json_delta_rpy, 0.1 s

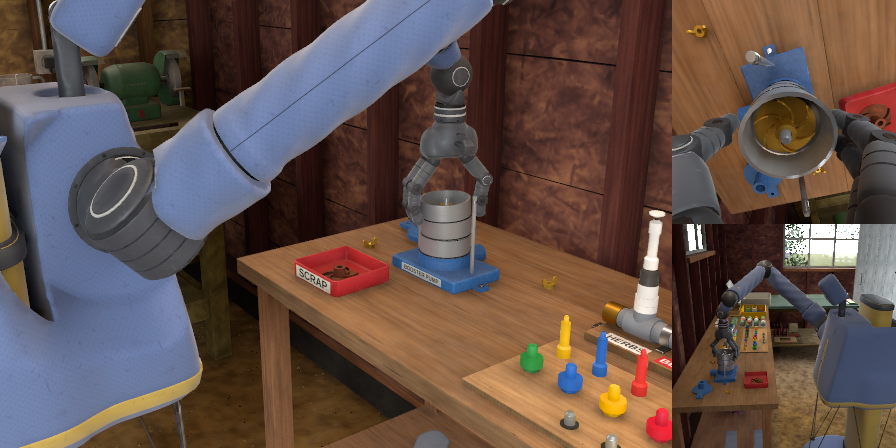R 711 -129 133, 0 0 -100, -94 34 0, 111, tips 0 -68 176, 15 65 178, -15 65 178. Base. Camera -262 -1198 594, 52 79 -32, 83 -56 -2

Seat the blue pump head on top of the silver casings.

{"arm": {"position": {"x": -0.5, "y": -0.4, "z": 17.8}, "grip": 0.76, "index": {"index_x": 0.0, "index_y": -1.4, "index_z": 0.2}, "middle": {"middle_x": 0.0, "middle_y": -2.0, "middle_z": 0.2}}}
